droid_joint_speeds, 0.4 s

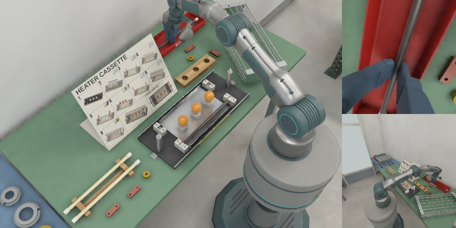R joints 12 68 42 5 65 -106, 802 -140 26, 11 6 -99, -99 -3 -11, 12. Torso joints 173. Base. Camera -171 858 1347, 41 -41 -82, -72 -69 -2

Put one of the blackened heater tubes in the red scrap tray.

[0.00, 0.00, 0.00, 0.00, 0.00, 0.00, 0.71, 0.000, 0.000, 0.000, 0.000]
